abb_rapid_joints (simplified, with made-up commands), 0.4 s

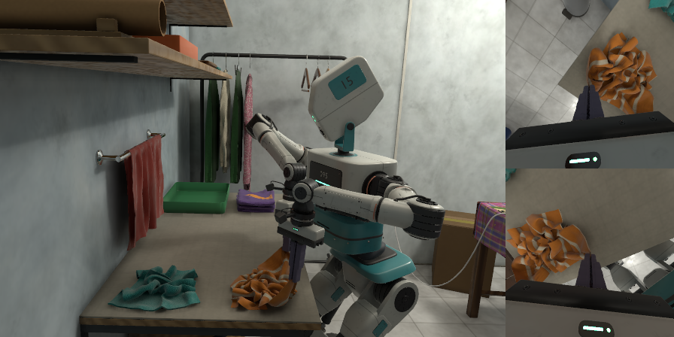R joints 124 -1 -109 108 -65 63 157, 323 65 815, 8 4 -100, -86 -51 -9, 2. L joints 98 63 -90 119 -84 90 79, 405 262 815, 5 -5 -100, 39 -92 7, 2. Torso joints 202. Base. Camera 949 1175 1349, -40 -90 -20, -92 40 3
T_ROB_R: MoveAbsJ [124.3,-0.7,-109.3,107.7,-65.4,62.6,157.0], v10, fine, tool0;
T_ROB_R: g_MoveTo 2.1;
T_ROB_L: MoveAbsJ [97.8,63.5,-90.0,118.6,-84.4,90.3,78.7], v10, fine, tool0;
T_ROB_L: g_MoveTo 2.4;
Set_torso [201.5];
Set_base [0.0,0.0,0.0];

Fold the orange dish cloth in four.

T_ROB_R: MoveAbsJ [129.3,6.0,-105.6,110.7,-62.6,68.3,151.5], v150, fine, tool0;
T_ROB_R: g_MoveTo 5.2;
T_ROB_L: MoveAbsJ [104.1,62.0,-87.5,119.0,-80.0,94.4,84.0], v150, fine, tool0;
T_ROB_L: g_MoveTo 0.0;
